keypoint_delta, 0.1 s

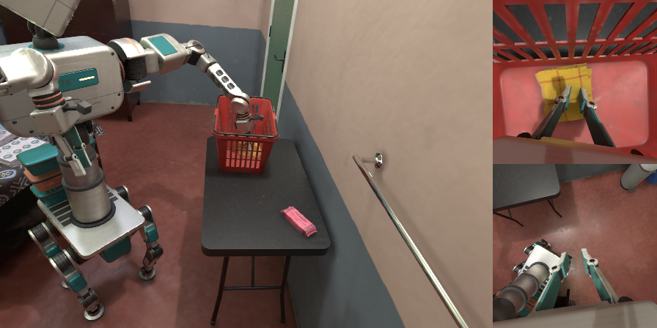R -410 527 673, 20 98 -4, 6 -6 -100, 30. L 93 868 1356, 26 96 -7, -25 0 -97, 19. Camera 896, 5 58 81, 100 -9 0

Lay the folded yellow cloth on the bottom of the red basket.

R500500500 L508500500501500501501500501
